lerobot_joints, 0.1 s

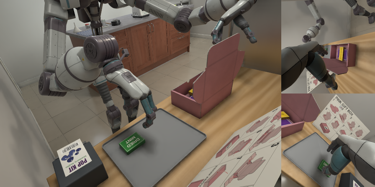R joints 40 30 -14 103 26 -86 8, 740 -308 986, 1 -10 -99, 99 14 0, 68, tips 21 14 153, 30 102 155, 6 102 154. L joints 66 25 -22 72 87 -98 -116, 818 172 1108, 48 -39 -78, 65 76 2, 119, tips 21 14 152, 30 -127 154, 6 -130 154. Torso joints 546. Base. Camera 1120 -558 1363, -68 49 -54, 65 75 -14
{"right_j1.pos": 40.1, "right_j2.pos": 29.9, "right_j3.pos": -13.6, "right_j4.pos": 102.9, "right_j5.pos": 26.3, "right_j6.pos": -85.7, "right_j7.pos": 8.4, "right_grip.pos": 57, "right_thumb_x.pos": 21.4, "right_thumb_y.pos": 13.9, "right_thumb_z.pos": 153.5, "right_index_x.pos": 29.7, "right_index_y.pos": 102.1, "right_index_z.pos": 154.7, "right_middle_x.pos": 5.6, "right_middle_y.pos": 102.5, "right_middle_z.pos": 154.4, "left_j1.pos": 65.8, "left_j2.pos": 25.2, "left_j3.pos": -22.4, "left_j4.pos": 71.7, "left_j5.pos": 86.7, "left_j6.pos": -98.2, "left_j7.pos": -116.1, "left_grip.pos": 100, "left_thumb_x.pos": 21.1, "left_thumb_y.pos": 13.7, "left_thumb_z.pos": 151.6, "left_index_x.pos": 29.8, "left_index_y.pos": -127.5, "left_index_z.pos": 154.3, "left_middle_x.pos": 5.8, "left_middle_y.pos": -130.3, "left_middle_z.pos": 154.4, "t1.pos": 545.8, "forward.pos": 0.0, "left.pos": 0.0, "turn_left.pos": 0.0}

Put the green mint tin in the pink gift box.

{"right_j1.pos": 39.1, "right_j2.pos": 30.4, "right_j3.pos": -11.7, "right_j4.pos": 102.1, "right_j5.pos": 21.5, "right_j6.pos": -86.2, "right_j7.pos": 13.8, "right_grip.pos": 59, "right_thumb_x.pos": 21.5, "right_thumb_y.pos": 13.1, "right_thumb_z.pos": 153.4, "right_index_x.pos": 29.6, "right_index_y.pos": 102.3, "right_index_z.pos": 154.7, "right_middle_x.pos": 5.6, "right_middle_y.pos": 103.5, "right_middle_z.pos": 154.4, "left_j1.pos": 65.8, "left_j2.pos": 25.2, "left_j3.pos": -22.5, "left_j4.pos": 71.7, "left_j5.pos": 86.7, "left_j6.pos": -98.2, "left_j7.pos": -116.1, "left_grip.pos": 100, "left_thumb_x.pos": 21.9, "left_thumb_y.pos": 13.4, "left_thumb_z.pos": 151.2, "left_index_x.pos": 30.0, "left_index_y.pos": -129.5, "left_index_z.pos": 153.4, "left_middle_x.pos": 5.8, "left_middle_y.pos": -129.9, "left_middle_z.pos": 154.3, "t1.pos": 545.8, "forward.pos": 0.0, "left.pos": -0.1, "turn_left.pos": 0.0}
